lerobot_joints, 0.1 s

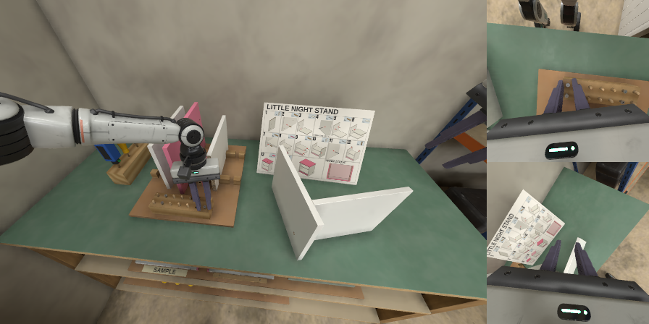R joints 89 71 -59 121 79 -104 108, 460 -363 358, 46 -14 -88, -82 -45 -36, 36. L joints 95 31 -116 86 106 -71 -117, 465 170 81, -17 -4 -98, -24 97 0, 22. Torso joints 392. Base. Head 6 43. Camera 152 8 586, 72 7 -69, 10 -100 0
{"right_j1.pos": 89.5, "right_j2.pos": 71.4, "right_j3.pos": -58.6, "right_j4.pos": 120.7, "right_j5.pos": 79.1, "right_j6.pos": -103.7, "right_j7.pos": 108.3, "right_grip.pos": 28, "left_j1.pos": 94.8, "left_j2.pos": 31.5, "left_j3.pos": -115.9, "left_j4.pos": 86.0, "left_j5.pos": 105.9, "left_j6.pos": -71.5, "left_j7.pos": -117.3, "left_grip.pos": 17, "t1.pos": 392.3, "forward.pos": 0.0, "left.pos": 0.0, "turn_left.pos": 0.0, "pan.pos": 5.7, "tilt.pos": 43.4}

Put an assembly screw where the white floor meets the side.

{"right_j1.pos": 89.4, "right_j2.pos": 71.4, "right_j3.pos": -58.6, "right_j4.pos": 120.7, "right_j5.pos": 79.1, "right_j6.pos": -103.7, "right_j7.pos": 108.3, "right_grip.pos": 28, "left_j1.pos": 93.9, "left_j2.pos": 31.3, "left_j3.pos": -116.0, "left_j4.pos": 85.6, "left_j5.pos": 105.3, "left_j6.pos": -70.7, "left_j7.pos": -117.3, "left_grip.pos": 17, "t1.pos": 392.4, "forward.pos": 0.0, "left.pos": -0.1, "turn_left.pos": 0.0, "pan.pos": 5.7, "tilt.pos": 43.4}
